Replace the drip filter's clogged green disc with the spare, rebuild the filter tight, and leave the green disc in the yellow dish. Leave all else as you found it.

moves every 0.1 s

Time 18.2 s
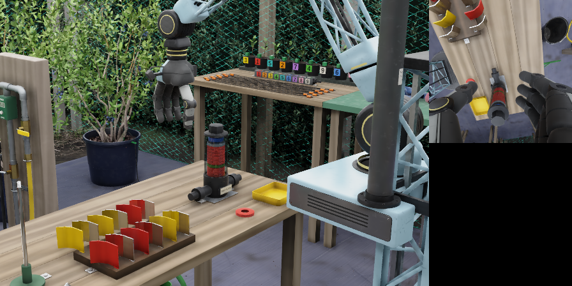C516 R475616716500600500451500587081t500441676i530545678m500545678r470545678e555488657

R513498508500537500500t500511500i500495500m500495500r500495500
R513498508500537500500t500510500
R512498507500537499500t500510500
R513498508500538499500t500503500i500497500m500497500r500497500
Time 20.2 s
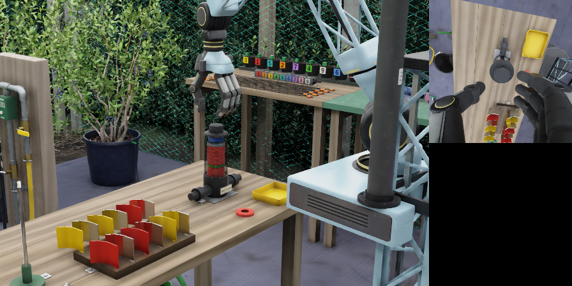C516 R502612733500600500580500440063t500456676i530542678m500542678r470542678e553486645

R509498506500526500500
R507499504500517500500
R503500502500508500500
hold
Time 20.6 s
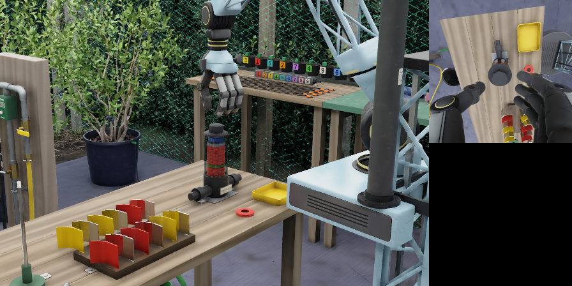C516 R504611734499600500565501424063t500456676i530542678m500542678r470542678e552487644

hold
hold
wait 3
R499510500500505500500e489505499
R498520501500510500500e478511497
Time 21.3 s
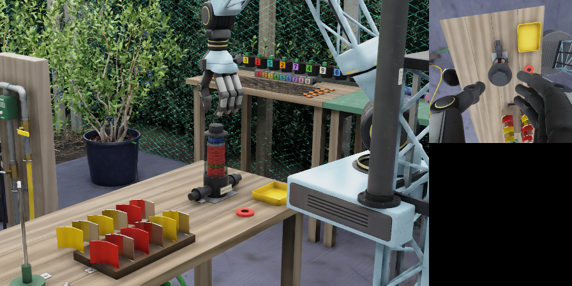C516 R504613734499600500563501423063t500456676i530542678m500542678r470542678e550487644

R497528501500511499500e468517494
R499529501500509499500t500502500i500498500m500498500r500498500e466519493
R500524500500505500500t500506500i500495500m500495500r500495500e476515496
R500516500t500509500i500492500m500492500r500492500
